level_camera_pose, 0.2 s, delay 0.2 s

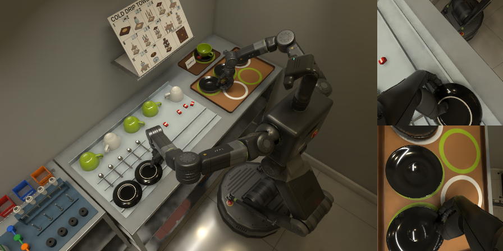R 200 1254 1212, -63 76 -12, 75 65 14, 12, tips 14 35 124, 22 63 126, 3 60 125, -12 55 121, -28 58 109. L -169 1250 644, -41 77 -49, -49 -64 -60, 32, tips 14 -23 124, 23 -71 125, 6 -69 125, -10 -41 57, -22 -41 52. Base. Camera 1284, 0 81 58, 100 0 0
R550813553437576488575565514012t500500500i500500500m500500500r500500500l500500500 L458813411459577451451436440032t500500500i500500500m500500500r500500500l500500500 B500500500

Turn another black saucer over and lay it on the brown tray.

R556810552435575488574566514022t501494501i499503499m500505500r500511501l500510500 L458813410460578452450437440017t503473492i499513497m500510497r500499499l500499499
